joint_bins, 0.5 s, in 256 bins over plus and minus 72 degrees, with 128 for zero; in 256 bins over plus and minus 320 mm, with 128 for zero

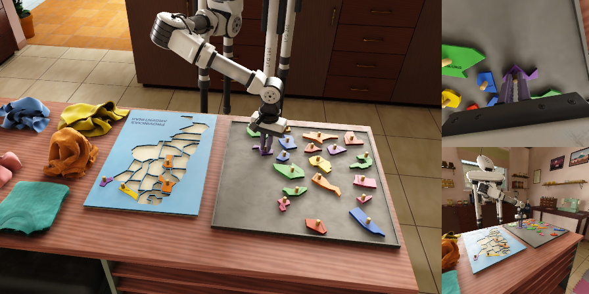R joints 11 106 -108 115 -82 67 102, 563 301 813, 0 0 -100, -2 -100 0, 10. Torso joints 603. Base. Camera 1524 566 1631, -70 -32 -64, -41 91 1

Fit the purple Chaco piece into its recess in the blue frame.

133 131 133 128 133 132 114 1 128 128 128 128
